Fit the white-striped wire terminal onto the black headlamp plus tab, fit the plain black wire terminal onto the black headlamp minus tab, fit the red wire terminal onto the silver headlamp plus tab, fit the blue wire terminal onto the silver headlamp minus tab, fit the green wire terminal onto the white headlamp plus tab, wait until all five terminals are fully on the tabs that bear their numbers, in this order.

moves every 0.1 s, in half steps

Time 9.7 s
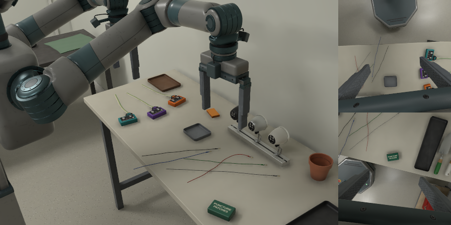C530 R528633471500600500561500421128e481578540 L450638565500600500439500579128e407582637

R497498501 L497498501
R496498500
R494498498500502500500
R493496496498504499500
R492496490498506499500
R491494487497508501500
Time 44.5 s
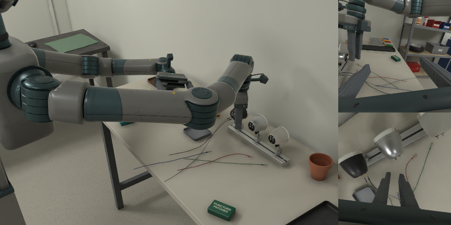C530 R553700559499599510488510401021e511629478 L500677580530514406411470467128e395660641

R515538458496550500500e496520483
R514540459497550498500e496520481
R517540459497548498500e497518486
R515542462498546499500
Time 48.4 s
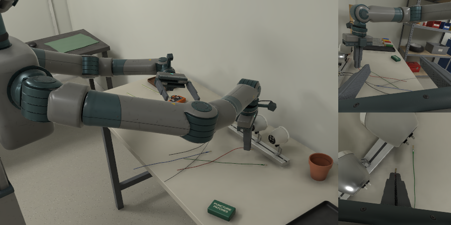C530 R560718548503600508463508407002e509637474 L500677580530514406411470467128e395660641

R492466505500452500500
R493466507500452500500
R489468510500452500500
R485470512498452499500
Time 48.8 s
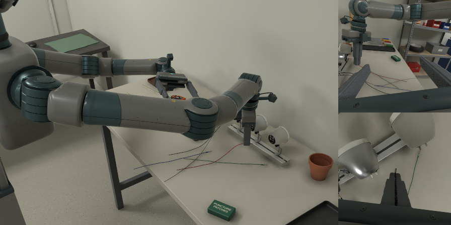C530 R559713549501600508490508401002e510635474 L500677580530514406411470467128e395660641

R484470514498452499500
R484472514498450499500
R484472514500450500500
R482472513500452500500
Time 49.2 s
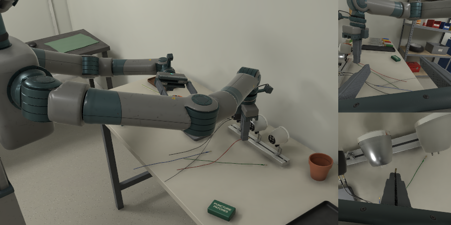C530 R557708552499600508519508402002e510633476 L500677580530514406411470467128e395660641

R482472513500452500500e503484518
R483472515500454500500
R490476515500458500500
R496480517500468500500
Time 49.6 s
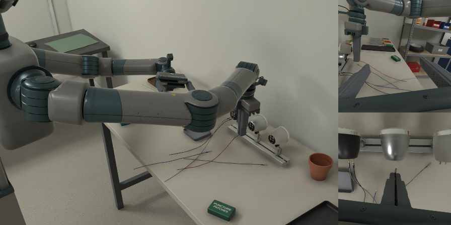C530 R555704554497600507544508411002e511630477 L500677580530514406411470467128e395660641

R503490514500478500500
R507494512
R507496507
hold
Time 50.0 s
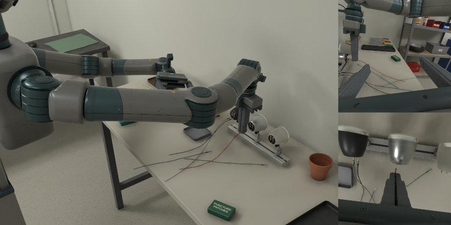C530 R556703556496600507552508415002e511630481 L501677580530514406411470467128e395660641

hold
hold
hold
R499498502
R501498503
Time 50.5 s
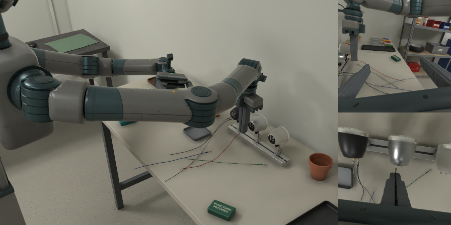C530 R557703556496600507552508415002e511630481 L500677580530514406411470467128e395660641

R501498503
R502498504
R502496504
R504496505
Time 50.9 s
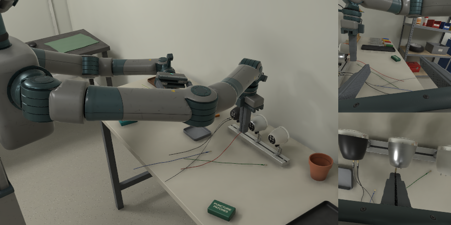C530 R558703557496600507553508415002e511630482 L500677580530514406411470467128e395660641

R507496507
R511496509
R514496511
R520498513503500495500
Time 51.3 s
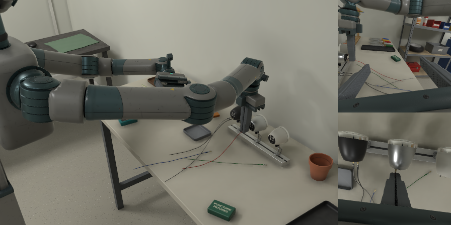C530 R558703557495600506553508415002e510630485 L500677580530514406411470467128e395660640

R520498513
R519498512
hold
R515498510 L500500500
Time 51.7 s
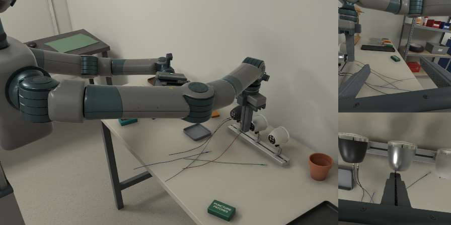C530 R559703558494600506553508415002e510630488 L500677580530514406411470467128e395660640

R508498505
R501498503502500494500
R496498500
R494498498501500498500
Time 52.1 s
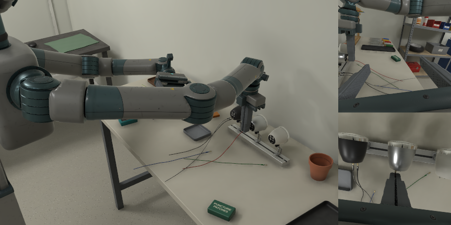C530 R559703558496600506553507415002e510630486 L501677580530514406411470467128e395660640

R494496498 L496498502
hold
hold
hold
R493496500
